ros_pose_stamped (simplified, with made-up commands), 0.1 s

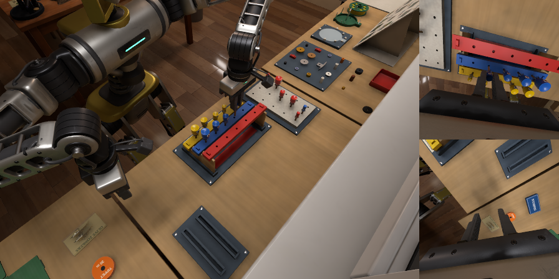R 340 -300 1023, 0 0 -100, 90 -44 0, 40. L 389 108 959, 0 0 -100, -14 -99 0, 14. Base. Camera 635 -351 1527, -34 44 -83, 81 59 -2
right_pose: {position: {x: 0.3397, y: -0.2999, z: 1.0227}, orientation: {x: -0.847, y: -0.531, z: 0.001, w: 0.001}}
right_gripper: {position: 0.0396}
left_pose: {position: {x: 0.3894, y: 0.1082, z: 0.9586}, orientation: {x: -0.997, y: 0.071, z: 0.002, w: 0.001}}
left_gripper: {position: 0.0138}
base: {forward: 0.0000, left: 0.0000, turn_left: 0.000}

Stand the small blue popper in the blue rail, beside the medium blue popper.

left_pose: {position: {x: 0.3893, y: 0.1085, z: 0.9534}, orientation: {x: -0.997, y: 0.072, z: 0.001, w: 0.001}}
left_gripper: {position: 0.0080}
base: {forward: 0.0002, left: -0.0001, turn_left: 0.000}
